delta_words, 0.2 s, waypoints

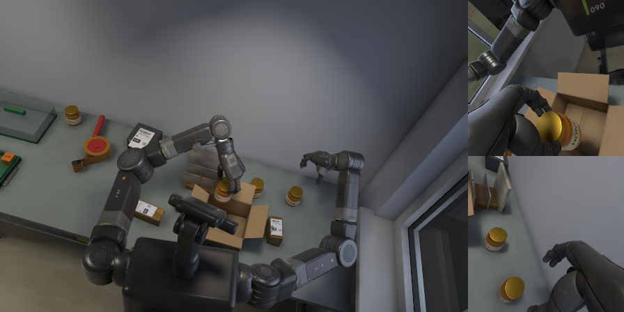R 494 1155 881, 0 100 0, -52 0 86, 74, tips 15 2 125, 24 91 126, 7 91 125, -10 40 66, -21 39 60. L 153 1125 770, -1 100 0, -59 0 81, 47, tips 15 -15 124, 23 -77 125, 5 -78 125, -10 -43 56, -22 -42 51. Base. Camera 1387, 13 77 62, 99 -16 0

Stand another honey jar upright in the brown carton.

R left 6 down 42 away 7 open 1t500499501i500500500m500500500r500500500l500500500 L left 8 down 42 away 5 ccw 1 close 14t502464490i498518496m500519495r500500500l501501501 B500499500
